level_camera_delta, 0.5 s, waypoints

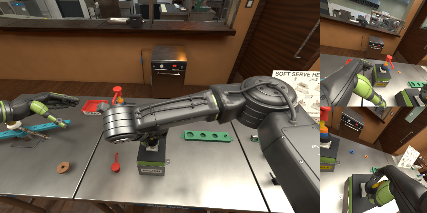R -28 409 274, 0 100 2, 61 -2 79, 37, tips 15 20 124, 24 72 125, 6 72 125, -10 43 56, -22 41 51. L -302 321 321, 76 64 11, 15 0 -99, 96, tips 15 12 123, 21 -106 124, 4 -106 125, -13 -107 122, -28 -104 102. Base. Head 11 43. Camera 1437, 0 68 73, 100 0 0

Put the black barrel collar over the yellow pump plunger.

R499502501500489500510t500494500i500506500m500505500r500500501l501499501 L500500501
